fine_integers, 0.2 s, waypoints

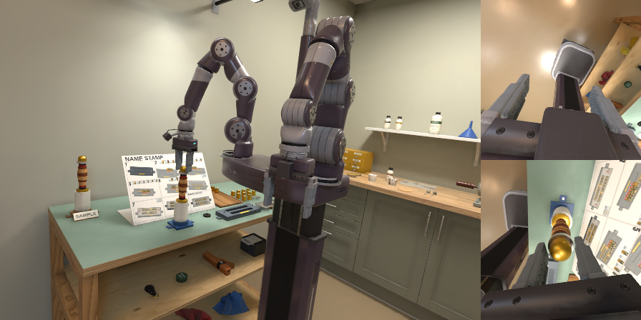R 205 -341 1111, -1 1 -100, 29 -96 -1, 42. L 275 232 1147, -1 0 -100, 20 -98 0, 94. Base. Camera 806 596 1363, -69 -70 -18, -72 69 10
20454,-34119,111114,-31002,-4635,65,4206,27468,23215,114715,-31234,-3100,167,9400,0,0,0

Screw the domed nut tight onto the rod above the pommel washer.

20349,-34107,111123,-26555,-16695,-6,4206,27443,23219,114719,-31236,-3021,261,9400,15,11,0
